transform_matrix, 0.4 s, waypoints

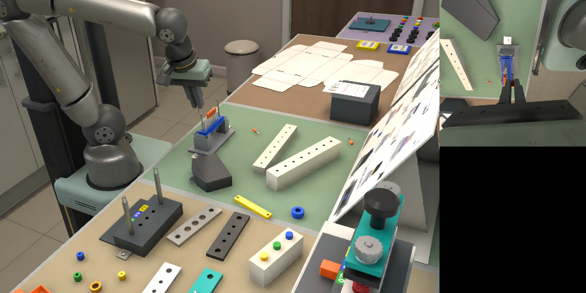R 288 89 126, 4 29 -96, -99 -9 -7, 6. Camera 824 -751 623, -42 73 -54, 88 46 -6
matrix: 0.106 -0.994 0.039 0.288 -0.953 -0.091 0.290 0.089 -0.285 -0.068 -0.956 0.126; gripper: 0.006

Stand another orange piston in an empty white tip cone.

matrix: 0.048 -0.999 0.020 0.300 -0.828 -0.029 0.560 0.082 -0.559 -0.044 -0.828 0.132; gripper: 0.000
